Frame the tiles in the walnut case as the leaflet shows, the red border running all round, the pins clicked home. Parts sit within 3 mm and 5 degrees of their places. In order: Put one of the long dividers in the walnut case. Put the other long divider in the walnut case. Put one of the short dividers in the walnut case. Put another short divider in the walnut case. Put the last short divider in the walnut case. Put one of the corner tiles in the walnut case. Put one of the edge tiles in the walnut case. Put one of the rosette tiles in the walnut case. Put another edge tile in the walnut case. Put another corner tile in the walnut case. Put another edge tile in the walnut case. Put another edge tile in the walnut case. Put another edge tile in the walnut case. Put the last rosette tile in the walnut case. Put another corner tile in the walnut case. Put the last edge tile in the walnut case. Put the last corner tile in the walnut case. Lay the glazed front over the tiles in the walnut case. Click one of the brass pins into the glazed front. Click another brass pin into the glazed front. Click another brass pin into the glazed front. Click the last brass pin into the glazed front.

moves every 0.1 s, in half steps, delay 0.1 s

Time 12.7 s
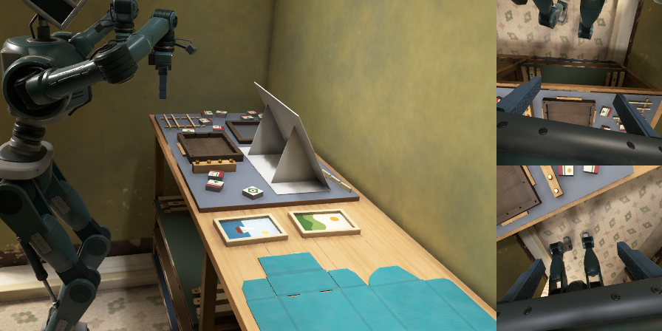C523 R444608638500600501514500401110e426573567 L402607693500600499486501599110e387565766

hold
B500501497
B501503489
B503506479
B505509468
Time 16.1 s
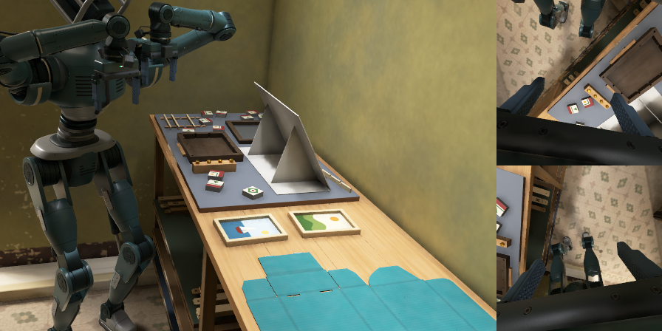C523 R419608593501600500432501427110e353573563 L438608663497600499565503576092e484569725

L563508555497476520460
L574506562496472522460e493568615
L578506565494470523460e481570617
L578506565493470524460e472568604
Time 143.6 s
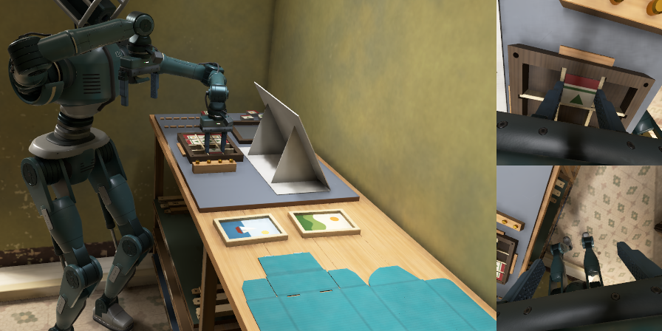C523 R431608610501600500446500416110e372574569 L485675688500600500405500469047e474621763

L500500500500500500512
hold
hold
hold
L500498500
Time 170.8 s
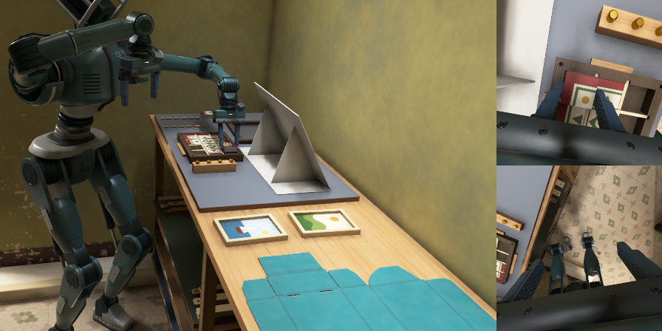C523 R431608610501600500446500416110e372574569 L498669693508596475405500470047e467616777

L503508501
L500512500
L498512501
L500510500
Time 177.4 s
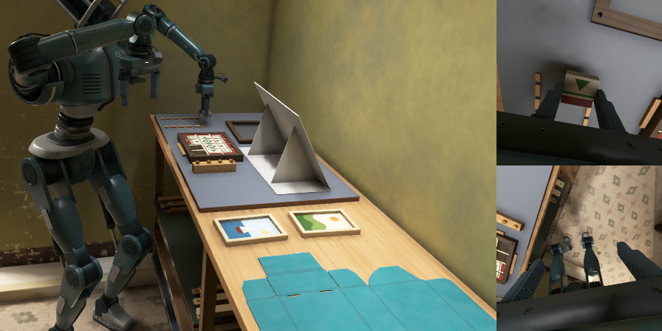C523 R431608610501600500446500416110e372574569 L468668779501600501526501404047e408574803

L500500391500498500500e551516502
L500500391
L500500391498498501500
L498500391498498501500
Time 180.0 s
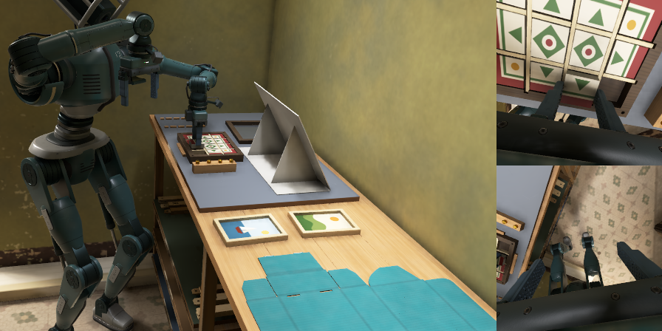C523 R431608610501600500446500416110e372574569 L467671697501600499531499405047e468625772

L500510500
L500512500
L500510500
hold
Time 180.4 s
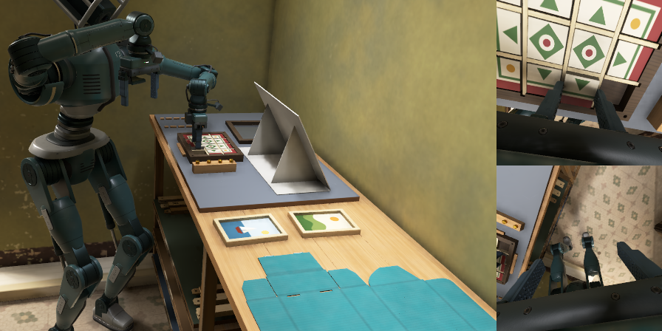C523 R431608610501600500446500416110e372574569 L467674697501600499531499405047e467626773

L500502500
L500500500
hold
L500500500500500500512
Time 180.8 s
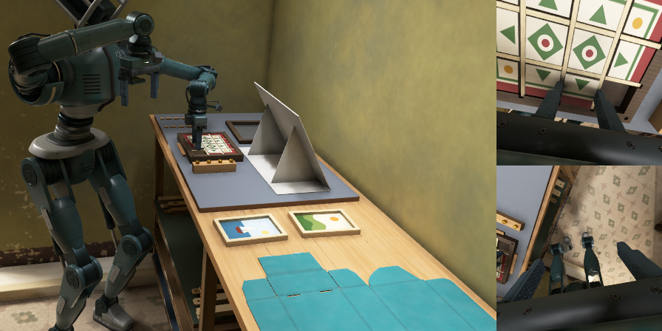C523 R431608610501600500446500416110e372574569 L467674697501600499531499405047e467626773

hold
hold
hold
L501496502
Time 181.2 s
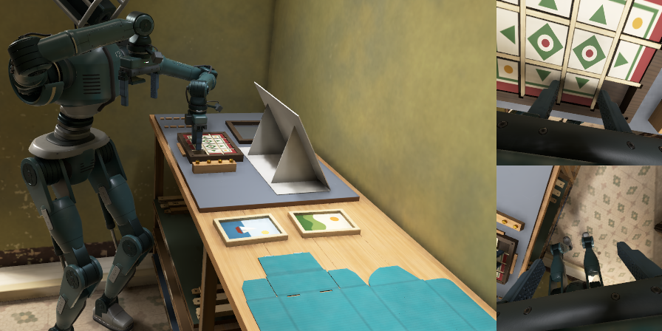C523 R431608610501600500446500416110e372574569 L467674697501600499531499405059e467626773

L501490510
L502480525
L502472550
L502462565
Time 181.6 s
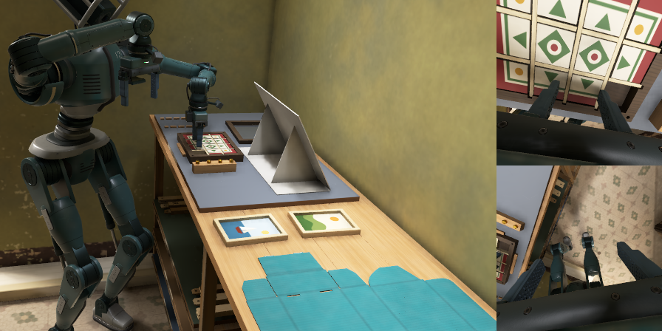C523 R432608610501600500446500416110e372574569 L468671701501600499531499405059e466624775

L502434550502500499500
L501406529
L502396518
L502392518
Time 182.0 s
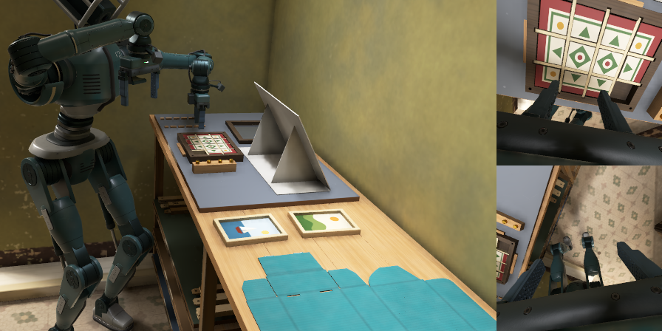C523 R431608610501600500446500416110e372574569 L468655711501600500531499405059e461614785

L500392519
L499398517
L500418513e514476485
L501438508e510474492
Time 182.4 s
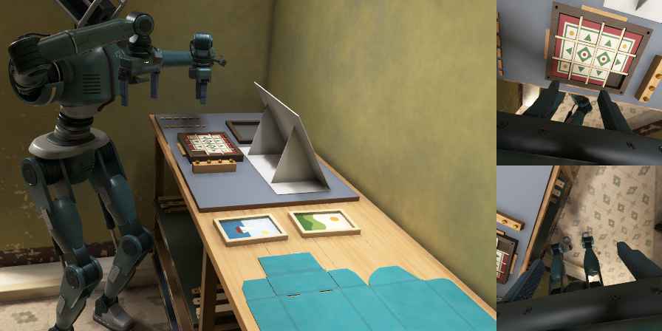C523 R431608610501600500446500416110e372574569 L468631715501600499531499405059e463608783

Re500500500 L501448508e503466497
Re500500500 L501450508501500502500e499458503
L501450508e493456504
L500452506e491454505
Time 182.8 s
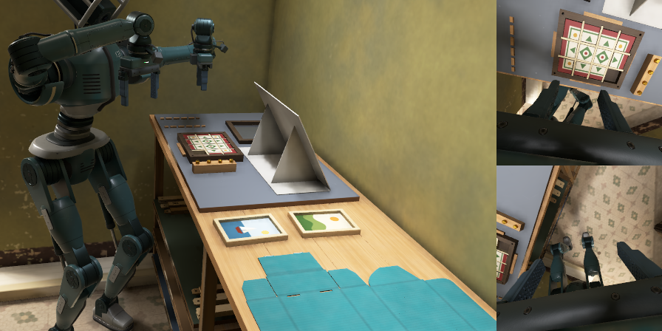C523 R431608610501600500446500416110e372574569 L468620716500600500531500405059e463599783

L500452506e489454506
L500452506e487452504
L501456508e485456505
L502458508e485462505
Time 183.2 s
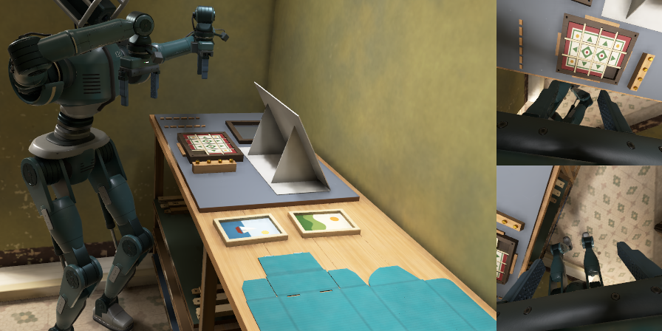C523 R431608610501600500446500416110e372574569 L468610718500600500531500405059e460589785

L502472506e489474504
hold
L500498500
hold
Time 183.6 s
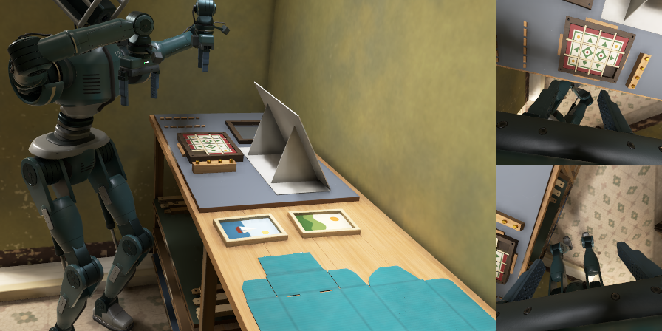C523 R431608610501600500446500416110e372574569 L468607719500600500531500405059e458586785

hold
B501499505
B502497516
B503495531
B505494545
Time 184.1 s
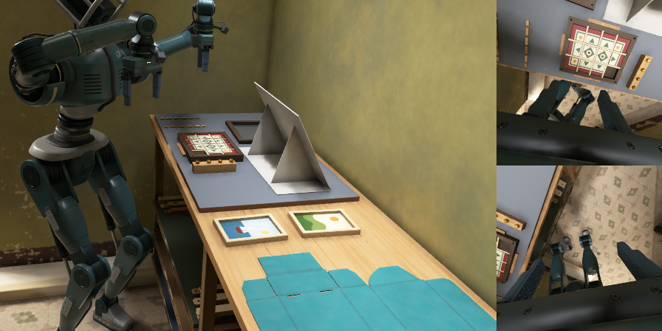C523 R434608611501600500449500414110e374574568 L467607721501600500534500406059e457586786

B506493556
B507491564
B508490570
B509489574
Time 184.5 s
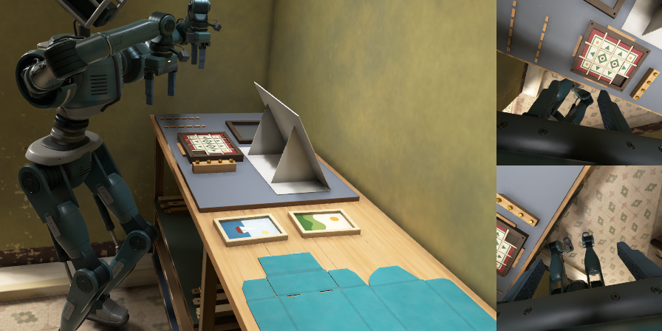C523 R447608620500600500464500407110e394574567 L461607734501600500550500413059e441586796

B509490572
B508491568
B507492562
B505493552
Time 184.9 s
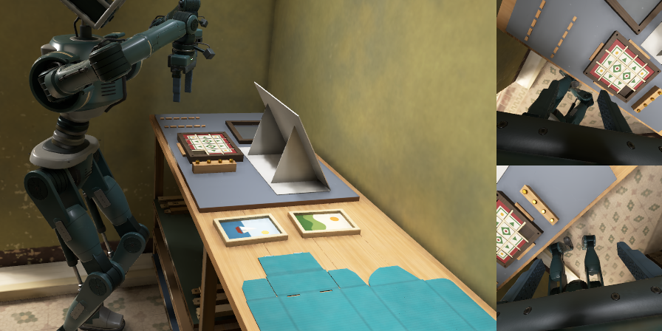C523 R462608636500600500487500401110e426574573 L449607750501600500569500427059e412586805

B504494539
B503496525
B501498512
hold
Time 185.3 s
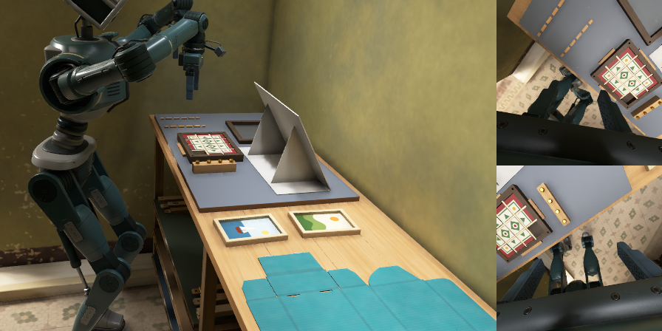C523 R467608642500600500496500400110e436574576 L444607754501600500574500433059e403586807

hold
hold
hold
R514500509506508499460
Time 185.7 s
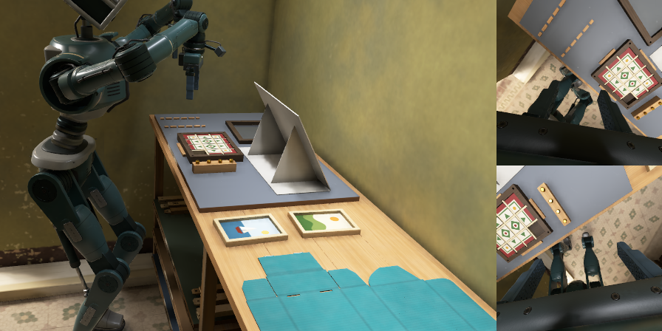C523 R466608642500600500496500400110e436574576 L444607754501600500574500433059e402586807

R533500519515518499460
R562502536527534498460
R586502549536548495460
R599502552534556493460
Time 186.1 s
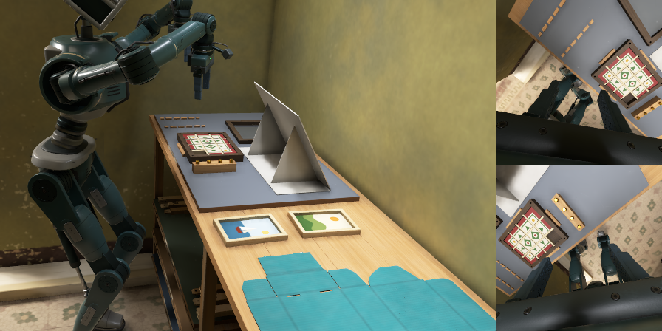C523 R476608647503599515477515404081e438576577 L444607754501600500574500433059e402586807

R605502553528558492460e523504534
R607500552521558490467
R608500550515558489500
R608500548511560486500
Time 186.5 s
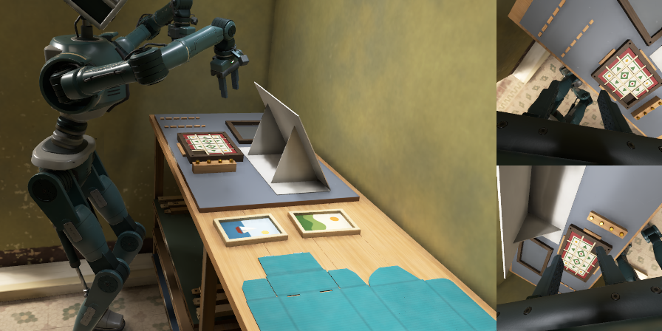C523 R502608659521594528438535430041e444577588 L444607754501600500574500433059e402586807

R607500546509560486500
R603498545508558483500
R597498541506554483500
R575498531505542487500
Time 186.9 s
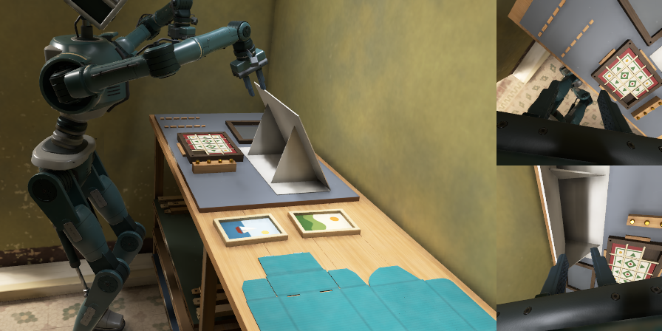C523 R524608668541589520419546463035e450576605 L444607754501600500574500433059e402586807

R549500519502528490500
R523500507
R507498504500504498500
hold
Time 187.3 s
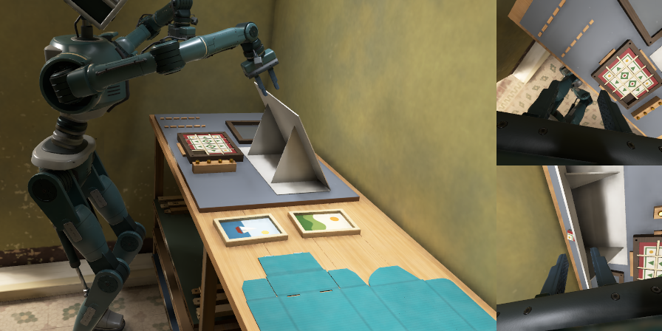C523 R530608671546587516417549473035e451576612 L444607754501600500574500433059e402586807

hold
R500502502501500496500
R502504502502500492500
R505506505503502488500
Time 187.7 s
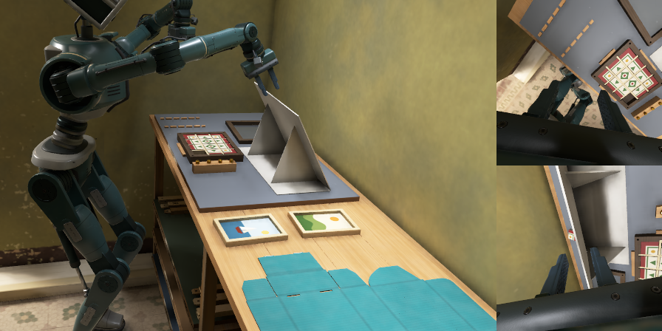C523 R530608671549586516418552474035e451576611 L444607754501600500574500433059e402586807

R506508510502502482500
R508512512503502478500
R510514512503502478500e497496487
R516528510503502484500
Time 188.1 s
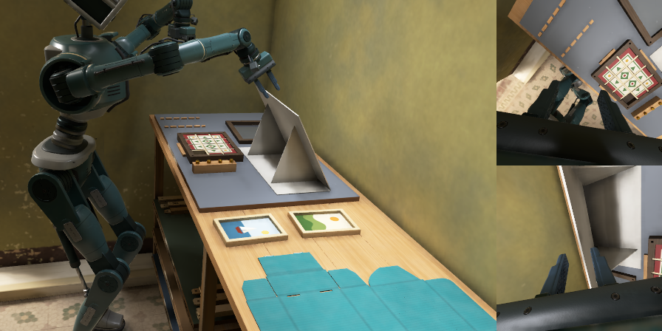C523 R532611674561577516426563477035e450576608 L444607754501600500574500433059e402586807

R521538509
R519536506
R513522505
R503510503
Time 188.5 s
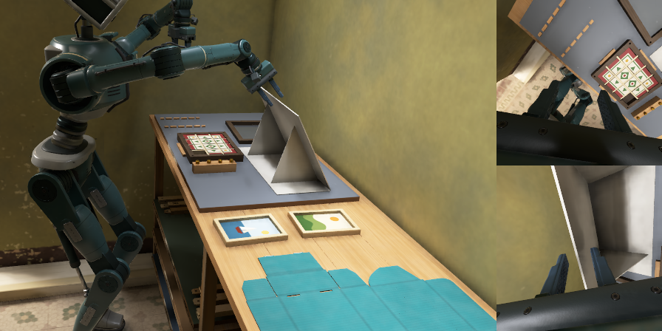C523 R536617675564575517428566478035e451579609 L444607754500600500574500433059e402586807

hold
R500500500
hold
R500500500500500500465
hold
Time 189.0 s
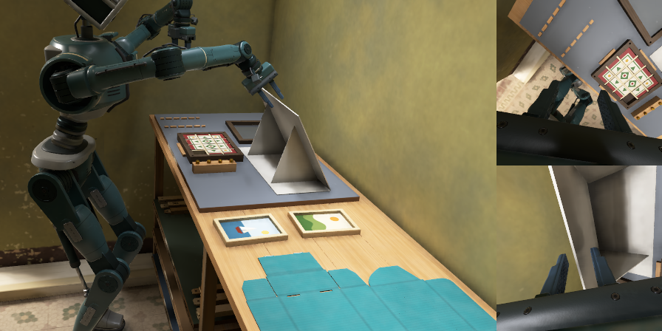C523 R536618675564575517428566478034e452580609 L444607754501600500574500433059e402586807

hold
hold
hold
hold
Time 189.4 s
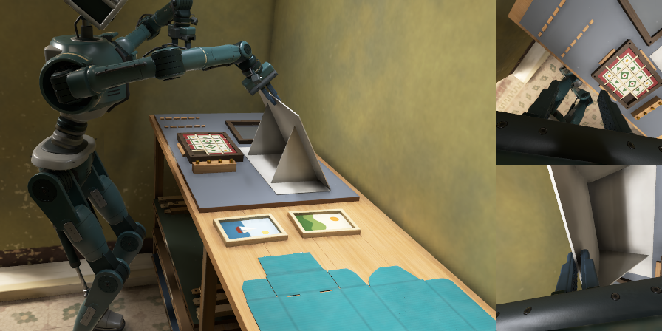C523 R536618675563575517428566477007e452580609 L444607754501600500574500433059e402586807

R502498500
R502490500
R502478500501500496500
R502456500
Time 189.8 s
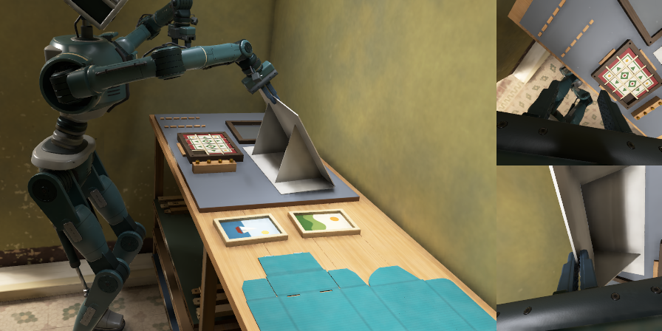C523 R536616675563576516427565477003e452579610 L444607754500600500574500433059e402586807

R497440495500500498500
R480436479501500506500
R461446461499500512500
R448468446498500518500
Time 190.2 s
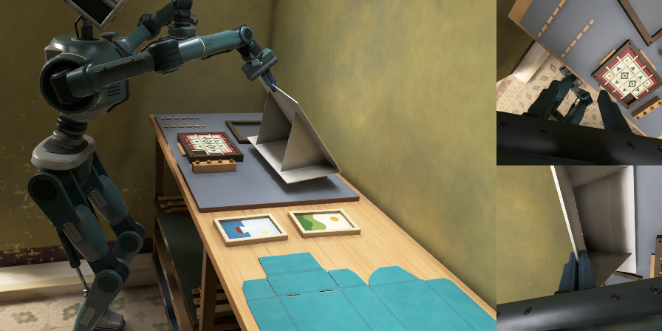C523 R531604671558580516424560477002e449574608 L444607754500600500574500433059e402586807

R440486438498498520500
R438498436497498516500
R438498436498500510500
R438494436499500504500
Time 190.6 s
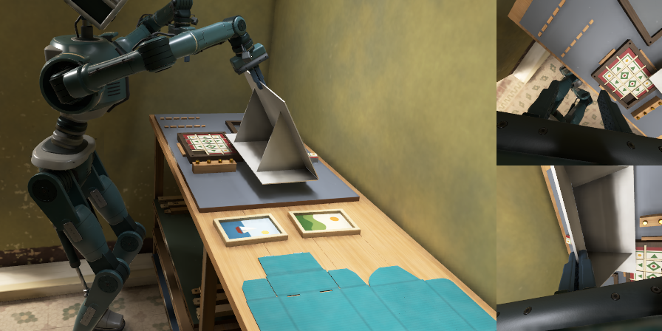C523 R518603657548587515417550475002e444571594 L444607754500600500574500433059e402586807

R440486436500498500500
R440482436
R442482438e452494430
R447482443
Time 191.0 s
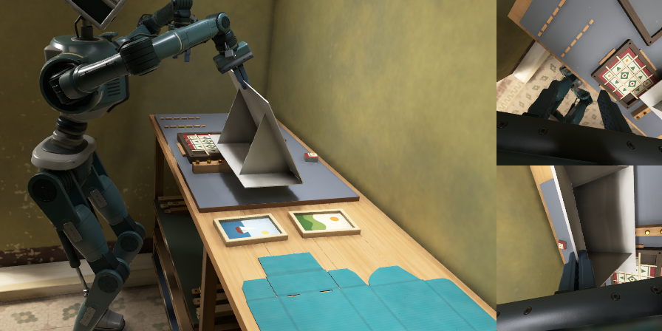C523 R505599644547587515417550474002e435570578 L444607754500600500574500433059e402586807

R453484451500498500500
R468490467
R482494480
R491496492
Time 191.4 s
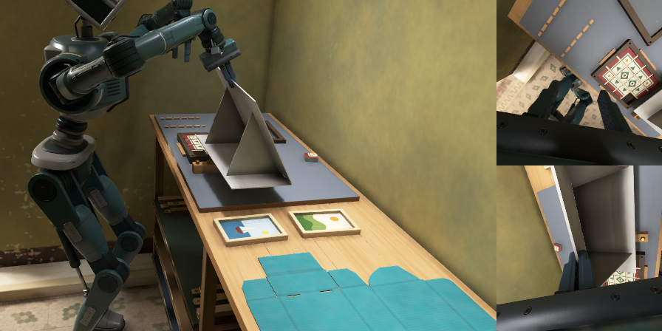C523 R498597636547587516417549473002e429571570 L444607754500600500574500433059e402586807

hold
hold
R500498500500500498500
B500500499
B499501492
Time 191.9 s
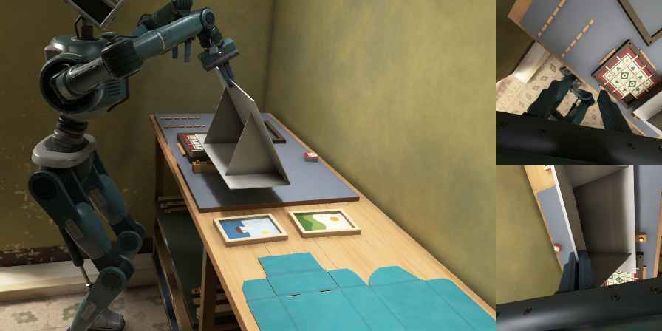C523 R498597636547587516417550473002e429571570 L444607754500600500574500433059e402586807

B498503480
B496505465
B495507452
B494509441
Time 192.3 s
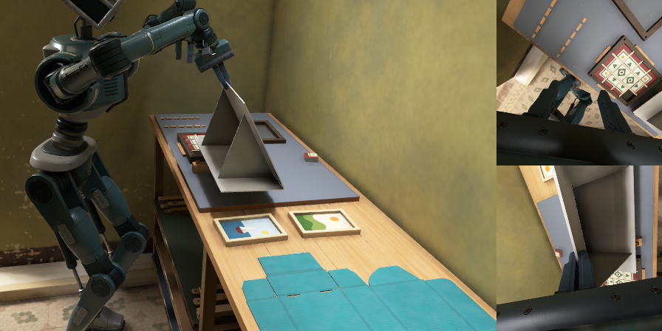C523 R492597625548587511415550481002e416571566 L450607749500600500568500426059e413586805

B494511434
B494511429
B493511427
B493511429
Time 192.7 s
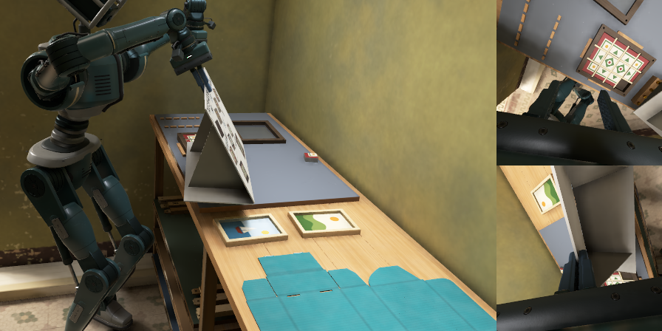C523 R478597608550587502413550497002e397571564 L459607737500600500553500415059e430586800

B494510434
B495509440
B495507450
B496506463
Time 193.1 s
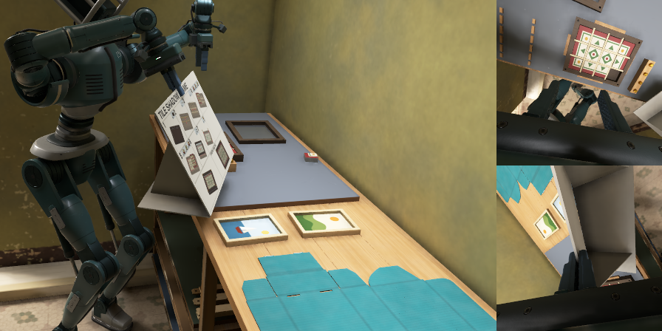C523 R459597591549587492414550515002e367571566 L467607721500600500534500406059e455586787

B498504478
hold
hold
hold
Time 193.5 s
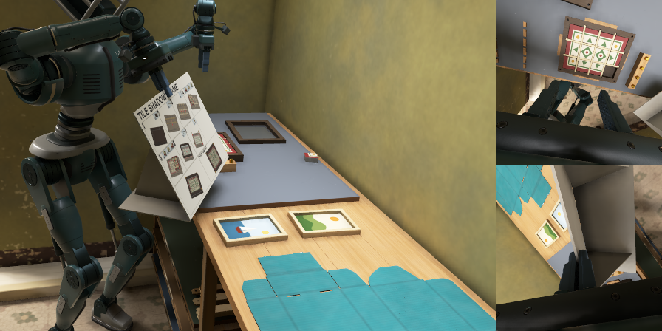C523 R455597589548587490415550518002e362571567 L469607718500600500530500405059e459586784

hold
hold
L502502499
L508510499
L518524498501502497500
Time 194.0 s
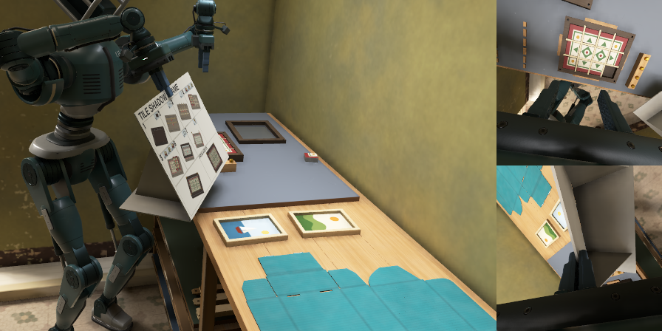C523 R455597589549587490415550518002e362571567 L469607718501600500531500405059e459586785

L539546496503504495500
L554566493502506493500
L565578491501506491500
L569582492501506491500
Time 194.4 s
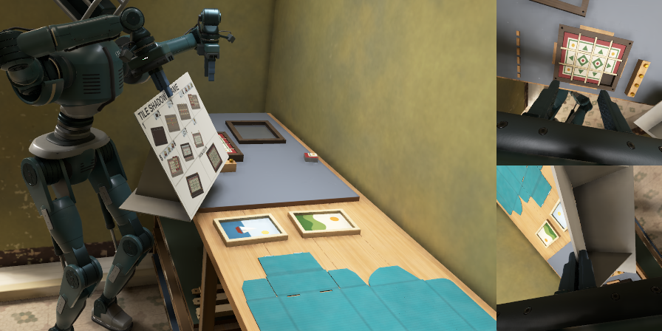C523 R455597589549587490415550518002e362571567 L478618717504600501527500404059e460591785

L571582492501506491500
L572584489501506489500
L572584489503506489500
L570582490503506489500e514500485
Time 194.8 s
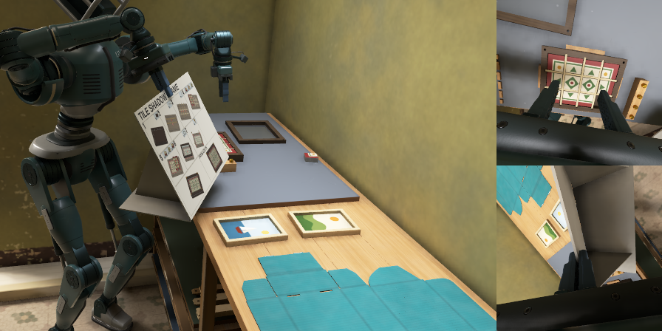C523 R455597589549587490415550518002e362571567 L492634715510599502524500403059e462593784

L570584490501506489500e517504482
L572582489501506489500e522508476
L573586491501506491500e524506471
L574584488501508489500
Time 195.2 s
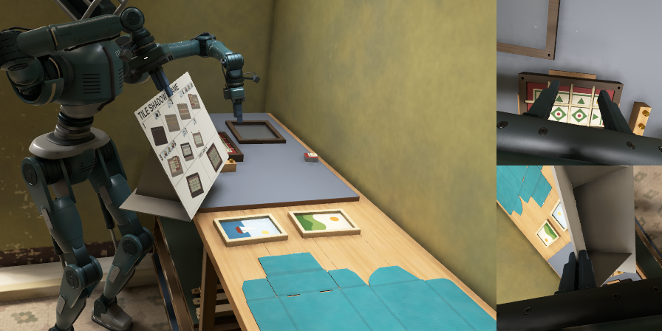C523 R455597589549587490415550518002e362571567 L509655713518598504518500402059e467595778

L576576488501508489500
L580564488501508489500
L594538486500508487500
L608512483499510485500
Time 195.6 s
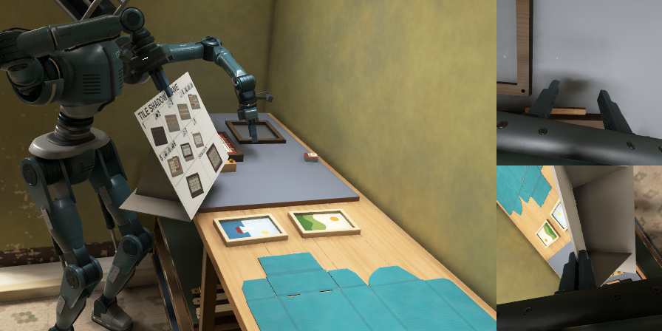C523 R455597589549587490415550518002e362571567 L525670711524597504513501401059e473597768

L614498482501510483500
L614496482501510485500
L613496480499510485500e526508431
L613496480499510484500e524512425
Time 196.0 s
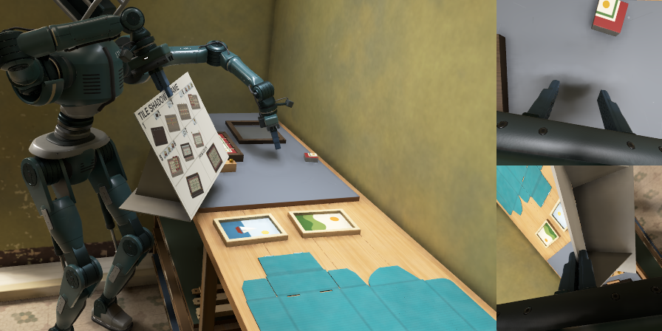C523 R455597589549587490415550518002e362571567 L549671707535594502505501400059e479599754

L608498482499510484500
L597498483499510485500
L572498487499508490500
L546500491
